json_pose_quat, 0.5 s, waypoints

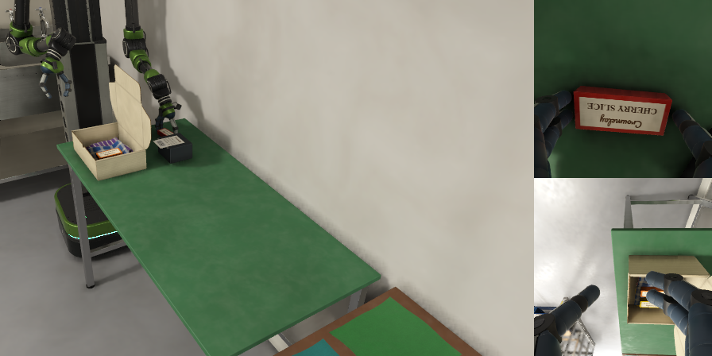R 357 -210 223, 37 0 -93, -16 99 -7, 52, tips 0 -35 146, 12 34 146, -12 34 146. L 492 228 20, 0 0 -100, 97 26 0, 114, tips 0 66 145, 12 -65 147, -12 -65 147. Base. Camera 2455 -527 1071, -70 48 -52, 52 85 9
{"right": {"position": [0.357, -0.210, 0.223], "rotation": [0.190, -0.083, 0.978, -0.018], "gripper": 0.052, "thumb": [0.000, -0.035, 0.146], "index": [0.012, 0.034, 0.146], "middle": [-0.012, 0.034, 0.146]}, "left": {"position": [0.492, 0.228, 0.020], "rotation": [0.001, -0.610, -0.793, 0.000], "gripper": 0.114, "thumb": [0.000, 0.066, 0.145], "index": [0.012, -0.065, 0.147], "middle": [-0.012, -0.065, 0.147]}, "base": [0.000, 0.000, 0.000]}

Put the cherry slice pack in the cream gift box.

{"right": {"rotation": [0.190, -0.083, 0.978, -0.017]}, "left": {"gripper": 0.082, "thumb": [0.000, 0.052, 0.145], "index": [0.012, -0.051, 0.147], "middle": [-0.012, -0.052, 0.147]}}
